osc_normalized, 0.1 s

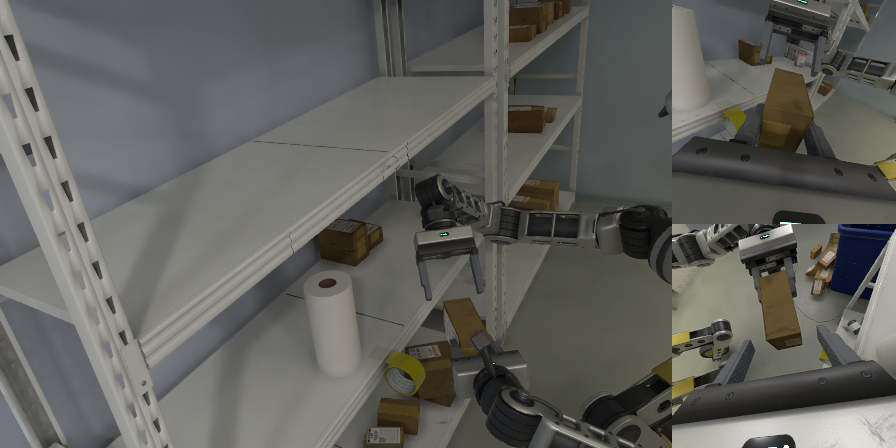R 486 -220 765, 17 71 -68, 97 -24 0, 87. L 510 -110 725, -23 -96 -18, -97 23 -1, 51. Camera 875 564 1360, -20 -88 -44, -95 28 -13

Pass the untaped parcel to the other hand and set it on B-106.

[0.014, 0.060, -0.056, -0.004, -0.009, 0.000, -0.59, 0.000, 0.000, 0.000, 0.000, 0.000, 0.000, 0.16]
